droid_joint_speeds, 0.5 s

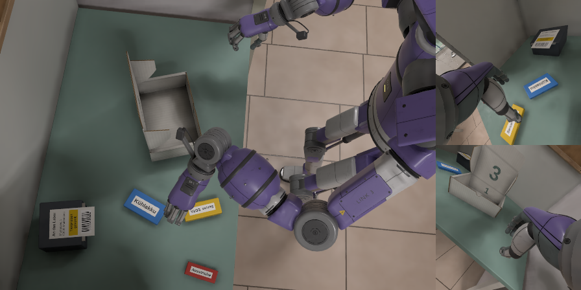R joints 6 40 -16 131 17 -64 27, 387 -188 114, 17 4 -98, 96 20 18, 37, tips 15 21 124, 21 72 125, 4 73 125, -13 74 122. L joints 56 36 -48 90 16 -101 98, 527 290 127, 7 -3 -100, -41 -91 0, 86, tips 15 4 125, 21 -97 126, 4 -97 126, -13 -97 121. Torso joints 520. Base. Camera 476 585 1354, -3 -35 -94, -100 -8 6

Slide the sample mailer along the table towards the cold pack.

[-0.05, 0.01, 0.02, 0.06, -0.02, 0.00, 0.02, 0.62, 0.000, 0.000, 0.000, 0.000, 0.000, 0.000, 0.000, 0.000, 0.000, 0.000, 0.000, 0.000, -0.03, 0.04, 0.01, 0.10, 0.00, -0.04, 0.03, 0.10, 0.000, 0.000, 0.000, 0.000, 0.000, 0.000, 0.000, 0.000, 0.000, 0.000, 0.000, 0.000, 0.000, 0.179, 0.000, 0.000]
